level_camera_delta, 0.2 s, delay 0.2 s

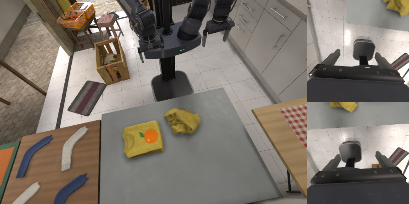R -86 580 652, 0 100 0, -98 0 -21, 110. L 266 565 713, 0 100 0, -98 0 -21, 110. Base. Camera 911, -12 85 52, 99 14 0

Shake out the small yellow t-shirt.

R500501498500500500500 L501500498500500500500 B573500500
